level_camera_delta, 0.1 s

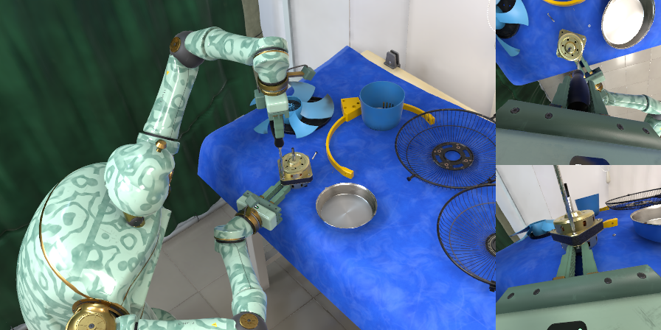R -54 1231 1158, 65 1 76, 76 0 -65, 13. L -48 1025 1161, -1 100 0, 11 0 -99, 29. Camera 1253, -8 70 71, 99 12 0

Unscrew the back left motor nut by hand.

R500500500 L501503500499555500471
